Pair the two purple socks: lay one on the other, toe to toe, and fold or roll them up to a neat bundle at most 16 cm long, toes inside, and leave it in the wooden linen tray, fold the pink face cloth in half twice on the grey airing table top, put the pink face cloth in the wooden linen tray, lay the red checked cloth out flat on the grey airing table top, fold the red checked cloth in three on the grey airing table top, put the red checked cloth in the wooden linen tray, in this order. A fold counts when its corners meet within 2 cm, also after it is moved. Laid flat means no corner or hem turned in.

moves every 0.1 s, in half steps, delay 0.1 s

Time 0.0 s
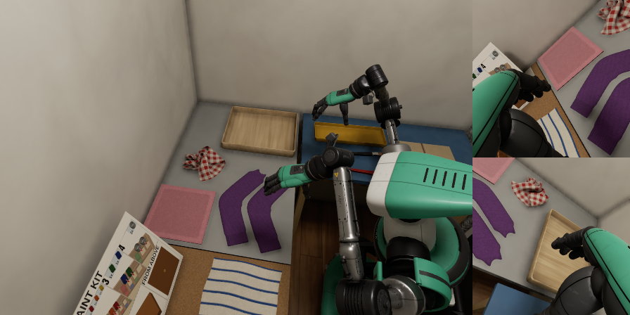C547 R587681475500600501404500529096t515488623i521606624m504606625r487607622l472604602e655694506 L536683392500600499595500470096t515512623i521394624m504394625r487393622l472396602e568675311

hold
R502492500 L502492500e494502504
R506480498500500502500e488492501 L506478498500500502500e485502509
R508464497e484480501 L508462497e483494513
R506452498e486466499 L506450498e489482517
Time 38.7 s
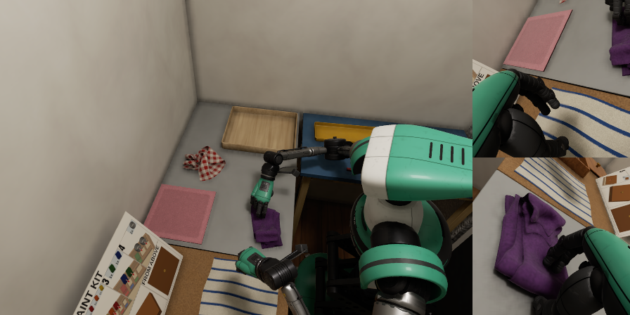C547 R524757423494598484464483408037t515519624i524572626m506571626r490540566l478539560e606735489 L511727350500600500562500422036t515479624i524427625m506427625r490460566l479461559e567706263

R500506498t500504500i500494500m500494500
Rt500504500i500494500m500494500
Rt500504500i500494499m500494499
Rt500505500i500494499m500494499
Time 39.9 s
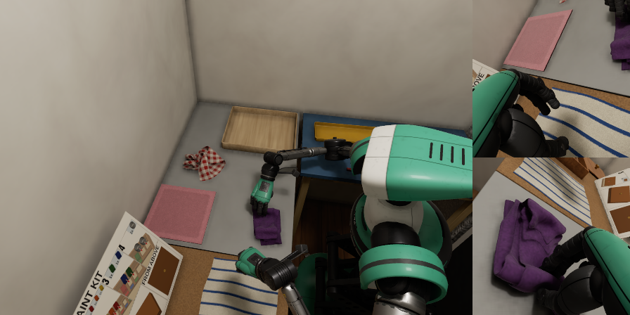C547 R524757423493598483464482408009t514530625i524555627m506554627r490540566l478539560e607735489 L511727349500600500562500422036t515479624i524427625m506427625r490460566l479461559e567706263

Rt502516495i498490496m499491496r500500499l500500499
Rt503530488i496484493m498483492r500500497l501500497
Rt505539482i495482491m498480489
Rr500500497
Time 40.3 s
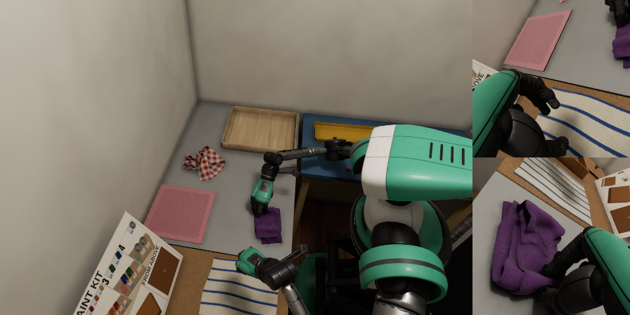C547 R524757423493598483464482408003t515532625i525549625m507552626r490540565l478539559e607735489 L511727350500600500562500422036t515479624i524427625m506427625r490460566l479461559e567706263

Ri493486493m496482490r500500497l501500498
Ri495483492l500500498
Rr500500497l500500498
Rr500500497l500500498
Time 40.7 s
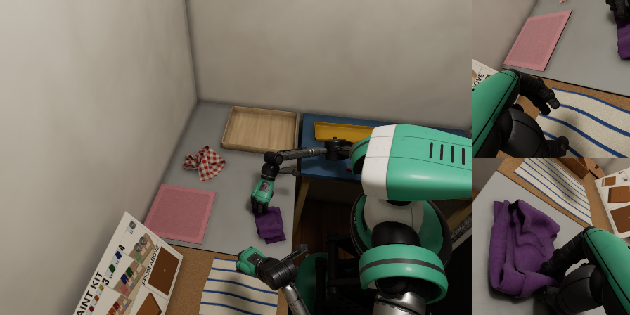C547 R524757423493598483464482408003t514533625i524550626m507551626r490540561l479540555e607735489 L511727350500600500562500422036t515479624i524427625m506427625r490460566l479461559e567706263

Rl500501498
R500500500504500498500r500501497l500501498
R500484494512500495500l500501498
R499468486518500495500
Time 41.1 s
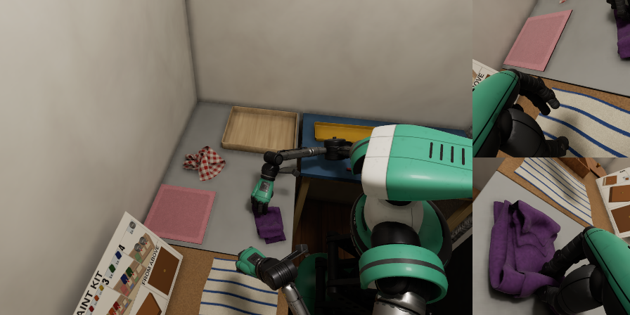C547 R525756423495599487464486408003t514533625i523550626m507551626r490541557l478541552e605734489 L511727350500600500562500422036t515479624i524427625m506427625r490460566l479461559e567707263

R499454482520498493500r500501499l500501499
R502450478520494493500l500501499
R504452470516488495500r500501499
R507456461514482495500r500501499
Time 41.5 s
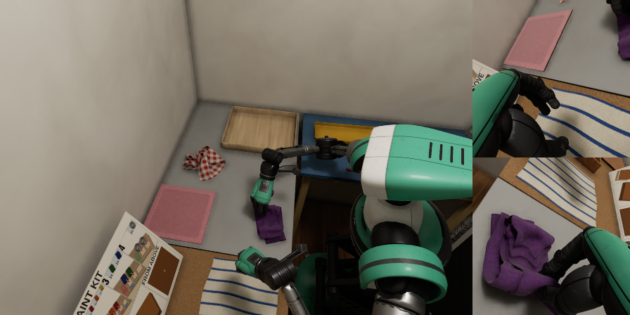C547 R525746418500600500468500405003t514532625i523550626m507550626r490542556l478542551e593731486 L511727350500600500562500422036t515479624i524427625m506427625r490460566l479461559e567706263

R509464457512480495500r500502499
R509474455508478497500
R511488453506476498500i495482492
R511500451506476498500t505538483
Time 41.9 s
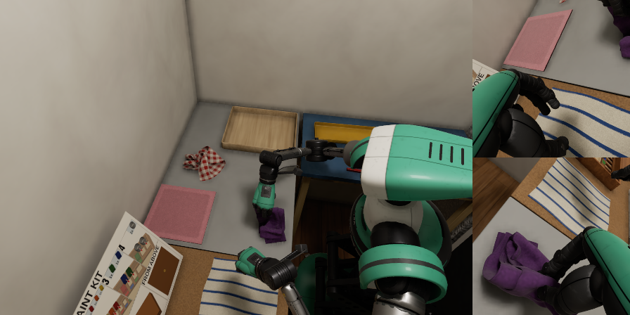C547 R527741410501600507482507402003t515532625i523550626m507550625r490543556l478542551e584729482 L511727350500600500562500422036t515479624i524427625m506427625r490460566l479461559e567706263

R510512447508476499500m497482490
R510522449508476499500
R511532455506480500500
R508538469508486499500t504540482i494483492m497482489
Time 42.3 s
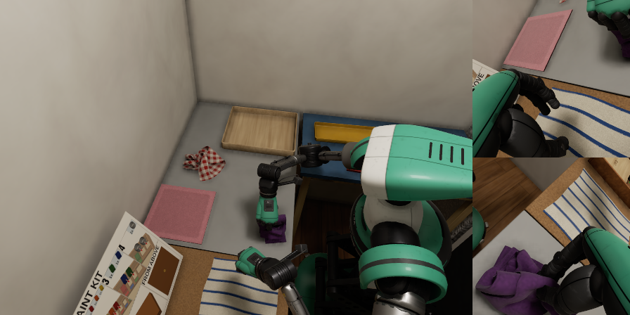C547 R529744399501599513500513401002t515532625i524548625m507550626r490543556l478542551e576729474 L511727350500600500562500422036t515479624i524427625m506427625r490460566l479461559e567706263

R505540486508494499500
R502532496506498502500
R502518500
hold
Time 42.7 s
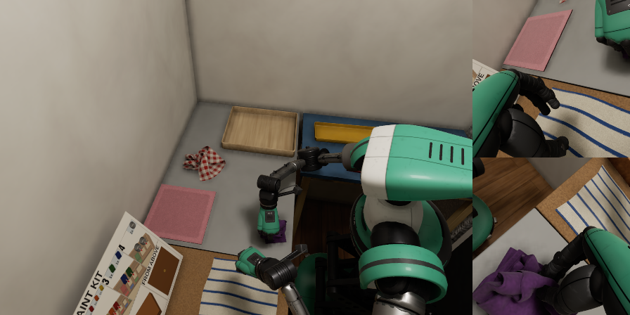C547 R530752396500598518504518402002t515532625i524549625m506549626r490543556l478542551e575731471 L511727350500600500562500422036t515479624i524427625m506427625r490460566l479461559e567706263

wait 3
Rt504537484i495485493m498484491r499500501
Rt502522492i498497498m499496496r499500503l501499503
Rt500502498i500512501m500513499r500499506l501497505
Rt500493499i500518500m500519500r500498506l501498507
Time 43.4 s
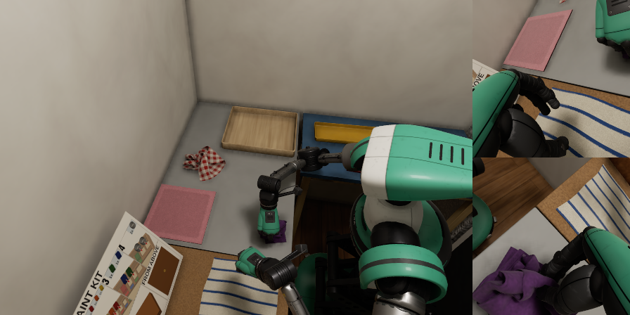C547 R530752396499598518504518402003t515532625i524550626m506550626r490543557l478542551e575731471 L511727350500600500562500422036t515479624i524427625m506427625r490460566l479461559e567706263

Rt500490500i500517500m500517500
Rt499489500i500512499r500499502l500500504
Rt499493500i500504500m500502500r500500502l500500502
Ri500500499r500500502
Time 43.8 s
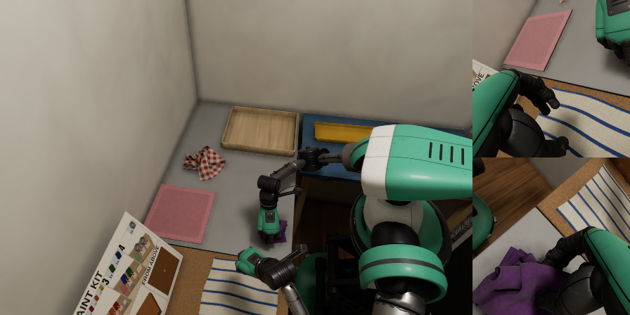C547 R530752396499598518504518402029t515525624i524569626m506569625r490541563l479539558e575731471 L511727350500600500562500422036t515479624i524427625m506427625r490460566l479461559e567706263

Rt500498500i500498500r500500502
Rt500504500r500499502
Rt501510499i500497500m500497499r500499500l501500499
Rt501516497i499495499m500494498r500500497l501500497
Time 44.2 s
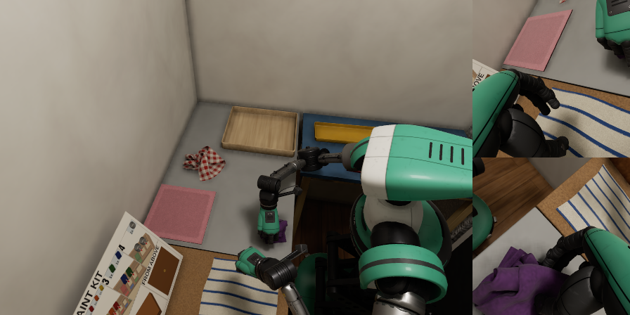C547 R530752396499598518504518402031t515522624i524568625m506569625r490541565l478539560e575731471 L511727350500600500562500422036t515479624i524427625m506427625r490460566l479461559e567706263

Rt501515497i499494499m500494498
Rt501507499i500496499r500500497
Rt500500501i500499500r500500497l501500498
Rt500497501m500500501l501500498
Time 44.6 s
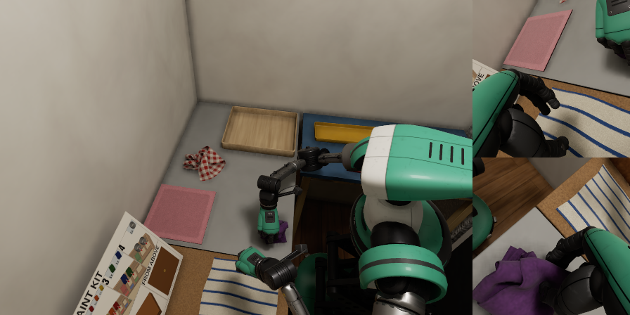C547 R530752397499598518504518402010t516537622i523563624m506563623r490541562l479539557e575731471 L511727350500600500562500422036t515479624i524427625m506427625r490460566l479461559e567706263

R500486500t500496501i500502501m500502501l500500498
R498460502t500489502i501509501m500509502r500500501l500500501
R498436504500504500500t499491502i501505501m500506501r500500502
R498424506498512500500t499486501i500510500m500510501
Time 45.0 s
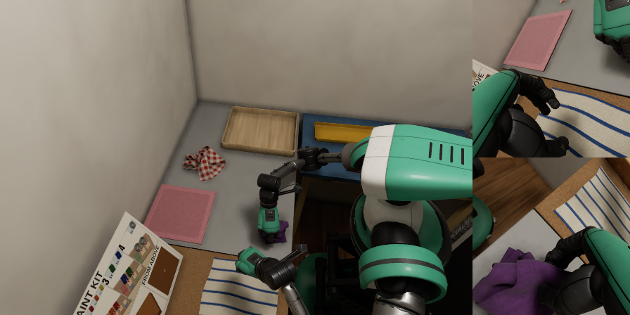C547 R530748397499598518504518402018t516532623i523566625m506565625r490540560l479539555e574730471 L511727350500600500562500422036t515479624i524427625m506427625r490460566l479461559e567706263

R498434506498520500500t500495500i500502500m500502500r500500502l500500502
R498466506496528500500t500492500i500506500m500506500r500500502
R498490506496534500500t500490500i500509500m500509500r500500502l500500502
R500500506496536500500t500485500i500515500m500515500r500500502l500500502
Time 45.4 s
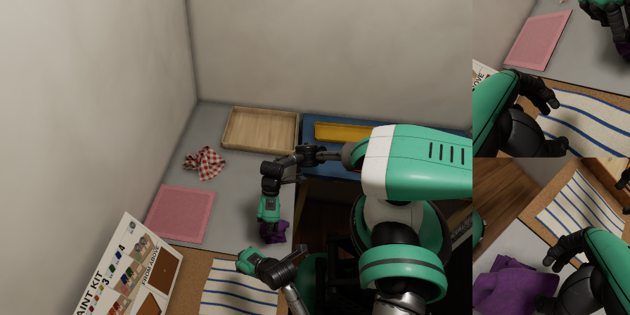C547 R529736398501599516490516402037t515521624i524573626m506573625r490540563l479539557e571726471 L511727350500600500562500422036t515479624i524427625m506427625r490460566l479461559e567706263

R500500504496538500500t500483500i500517500m500517500r500500502
R498500504496538500500t500482500i500517500m500518500
R498500504496536502500t500485500i500515500m500515500
R500500504496536502500t500490499
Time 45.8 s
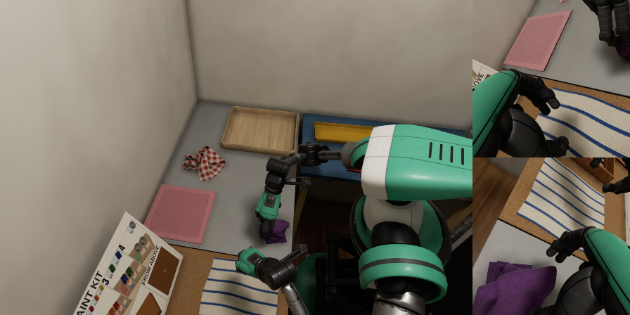C547 R529736399506599512463513408076t515502625i524593626m506593626r490540566l478539559e575728474 L511727350500600500562500422036t515479624i524427625m506427625r490460566l479461559e567706263

R500500506496536502500
R500500506496536502500
R500498504498536504500t500499500
R500498504498536504500
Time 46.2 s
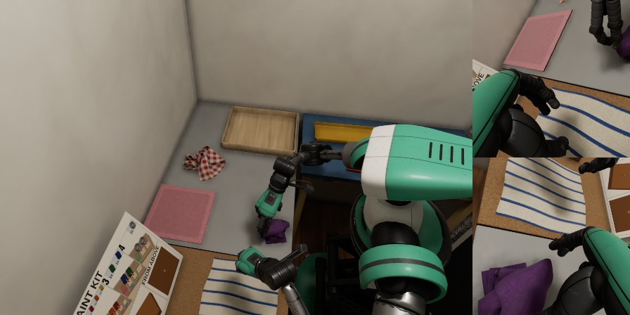C547 R529736400506600507439509421095t515492624i524602626m506602626r490540566l478539559e578730476 L511727350500600500562500422036t515479624i524427625m506427625r490460566l479461559e567706263

R500500504498536502500
R498500504498536504500
R500500504498536504500
R500500504498536504500
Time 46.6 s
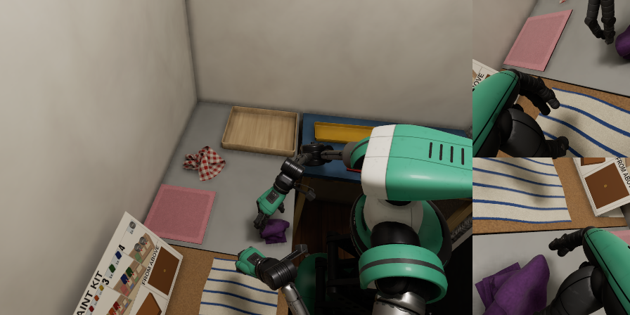C547 R529736400505600504420506441095t515491624i524602626m506602626r490540566l478539559e580731477 L511727350500600500562500422036t515479624i524427625m506427625r490460566l479461559e567706263

R500500504498536504500
R502500504498534504500
R500498504498534504500
R500498502500532504500
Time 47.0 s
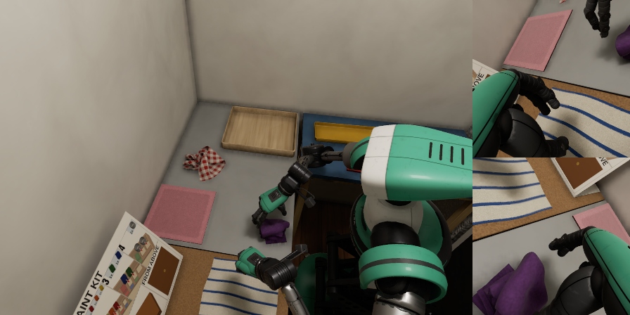C547 R529736401503600501407503464095t515491624i524602626m506602626r490540566l478539559e580732476 L511727350500600500562500422036t515479624i524427625m506427625r490460566l479461559e567706263

R500500502500530504500
R500500502500524502500
R500500502500516502500
hold
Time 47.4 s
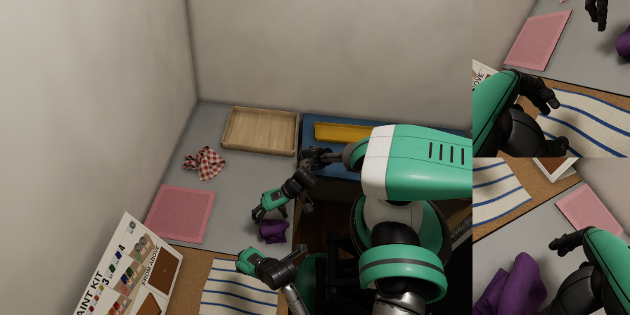C547 R529736402500600499401500486095t515491624i524602626m506602626r490540566l478539559e579733473 L511727350500600500562500422036t515479624i524427625m506427625r490460566l479461559e567706263

R502498500500502500500
hold
hold
Re497490508
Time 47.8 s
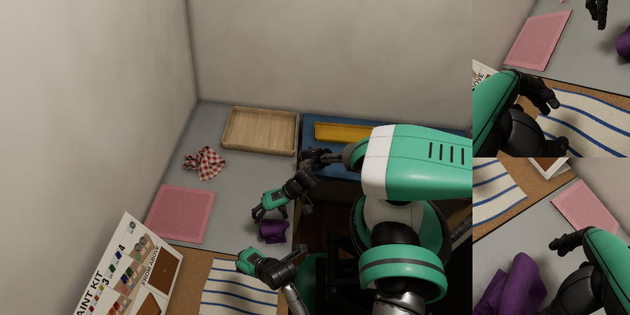C547 R529736402500600499401500489095t515491624i524602626m506602626r490540566l478539559e579733473 L511727350500600500562500422036t515479624i524427625m506427625r490460566l479461559e567706263

Re491474519
Re490466525
Re493472519
R500500500
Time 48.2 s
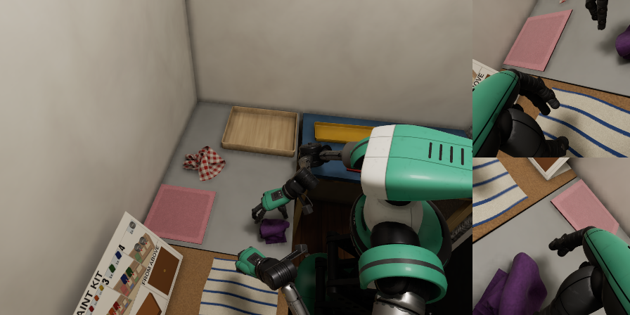C547 R529736402500600500401500489095t515491624i524602626m506602626r490540566l478539559e577729476 L511727350500600500562500422036t515479624i524427625m506427625r490460566l479461559e567707263

hold
hold
hold
R504520498t500499500i500501500m500502500
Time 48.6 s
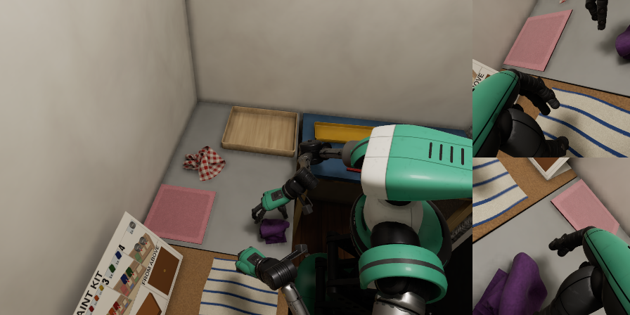C547 R529736402500600500401500489095t515491624i524602626m506602626r490540566l478539559e577727477 L511727350500600500562500422036t515479624i524427625m506427625r490460566l479461559e567707263

R510542493t500498499i500503499m500503499
R511554491
R511556491t500498500m500502500
R510554493
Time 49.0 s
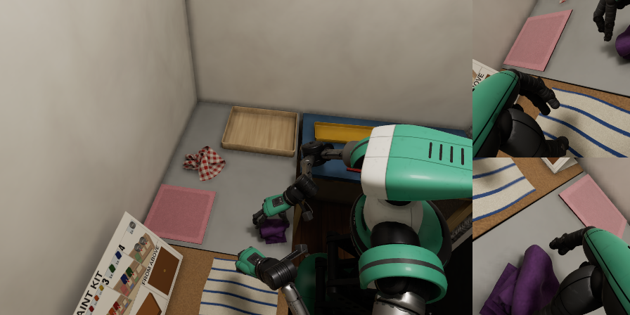C547 R531746400500600500401500489096t515489623i524604625m506605625r490540566l478539559e582731478 L511727350500600500562500422036t515479624i524427625m506427625r490460566l479461559e567707263

R508548497502500500500
R504540500
R502530500
R500514500
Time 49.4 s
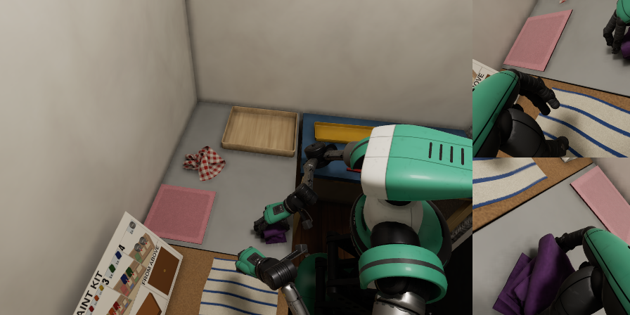C547 R532755400500600501401500489096t515488623i524605625m506605625r490540566l478539559e586734479 L511727350500600500562500422036t515479624i524427625m506427625r490460566l479461559e567707263

R500504500
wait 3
R500500500
R500502500
R500506500
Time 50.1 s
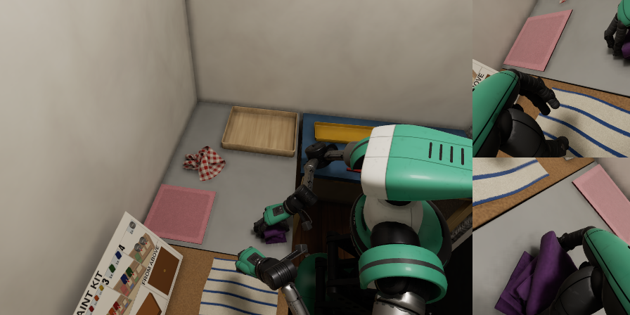C547 R532756400500600500401500489096t515488623i524605625m506605625r490540566l478539559e586734479 L511727350500600500562500422036t515479624i524427625m506427625r490460566l479461559e567707263

R502506500
R502506500t500509501i500495501m500495500
R500506500i500495501
R500506500i500496500m500495500
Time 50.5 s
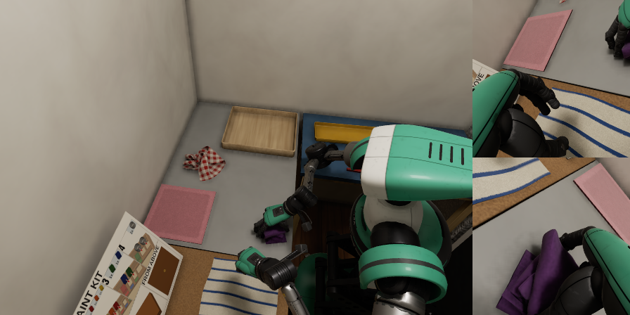C547 R532758400500600500401500489094t515493624i524601626m506603625r490540566l478539559e587735479 L511727350500600500562500422036t515479624i524427625m506427625r490460566l479461559e567707263

R500504500t500506500i500501499m500495500
R500506500t500506500i500503498m500495500
R500506500t500506500i500504498m500495500
R500506500t500507500i500504498m500495500
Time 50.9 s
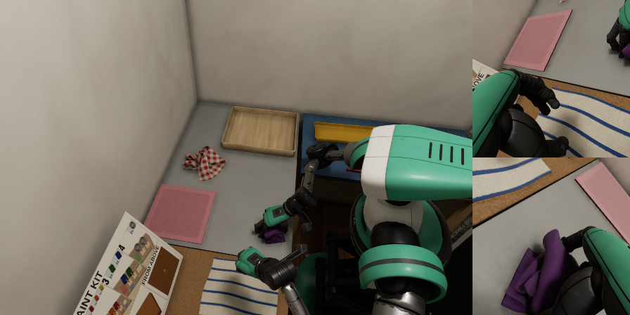C547 R532759400500600500401500489082t515499624i523595627m506597625r490540566l478539559e587735479 L511727350500600500562500422036t515479624i524427625m506427625r490460566l479461559e567707263

R500506500t500507500m500495500
Rt500507500i501509497m500495500
Rt500507500m500495500
R500506502t500506501m500495501
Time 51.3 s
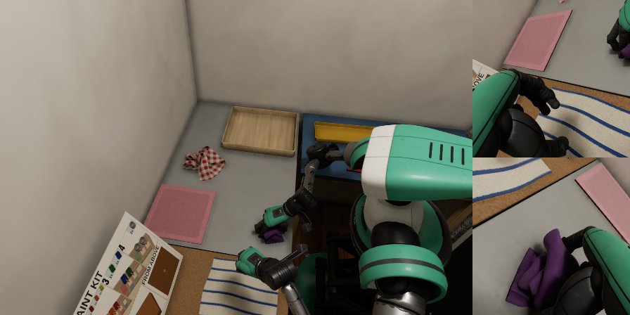C547 R532759400500600500401500489075t515505624i523596627m506594625r490540566l478539559e587735479 L511727350500600500562500422036t515479624i524427625m506427625r490460566l479461559e567707263

Rt500506500m500495500
R502506500m500495500
Ri500504499m500495500
Rt501505501m500495501
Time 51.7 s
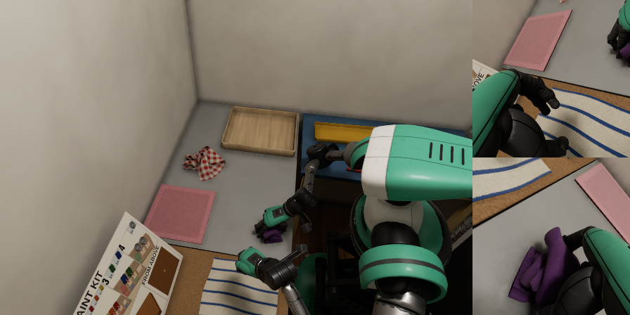C547 R532759400500600500401500489071t514510624i524600626m506591625r490540566l478539559e587735479 L511727350500600500562500422036t515479624i524427625m506427625r490460566l479461559e567707263

Rm500495501
Rt501504500
Rt501503500m500495500
Rm500495500
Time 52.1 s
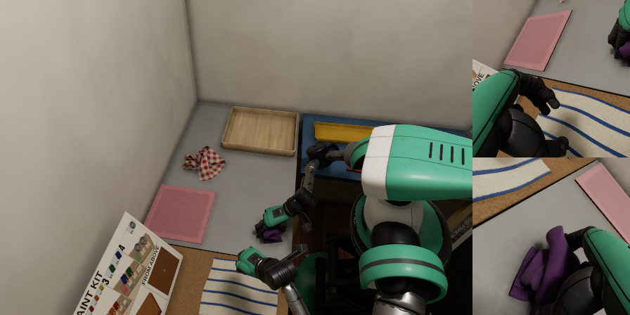C547 R532759400500600500401500489070t515512625i524603625m506590625r490540566l478539559e587735479 L511727350500600500562500422036t515479624i524427625m506427625r490460566l479461559e567707263

Rt500503500
Rm500495500
Rm500495500
Rm500495500
Rm500495500
hold
Rt500498500m500495500
R502504502m500495500
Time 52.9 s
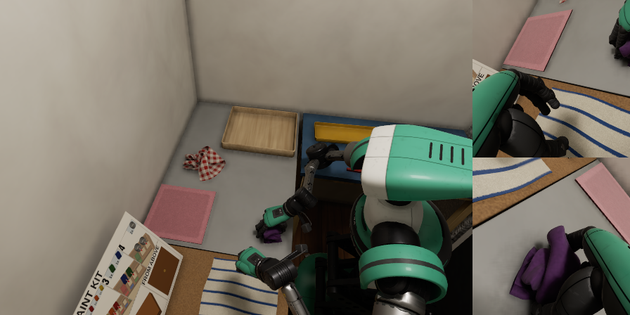C547 R532759400500600500401500489067t515512624i524603625m506584625r490540566l478539559e587735479 L511727350500600500562500422036t515479624i524427625m506427625r490460566l479461559e567707263

hold
R500506502m500495500
R502506500t500499500
Rm500495500
R502506500
Rm500495500
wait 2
Rm500496500
Rm500495500
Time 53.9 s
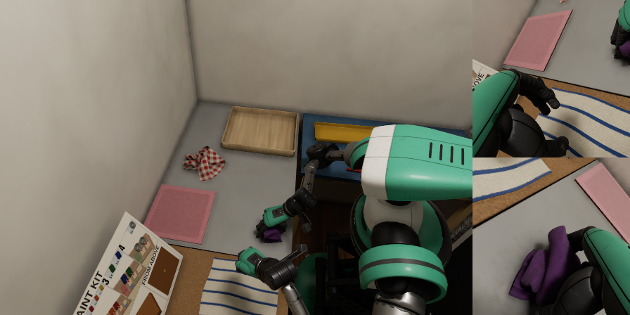C547 R531759400500600500401500489065t515510624i524603625m506578625r490540566l478539559e587735479 L511727350500600500562500422036t515479624i524427625m506427625r490460566l479461559e567707263

hold
Rm500496500
Rm500496500
Rm500496500
Rm500496500
Rm500496500
Rm500495500
hold
Rm500495500
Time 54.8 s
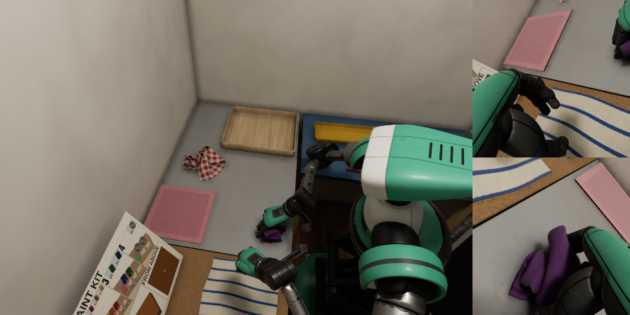C547 R531759400500600500401500489063t515510624i524603625m507572625r490540566l478539559e587735479 L511727350500600500562500422036t515479624i524427625m506427625r490460566l479461559e567707263

Rm500495500
hold
Rm500495500
Rm500495500
hold
Rm500495500
Rm500495500
hold
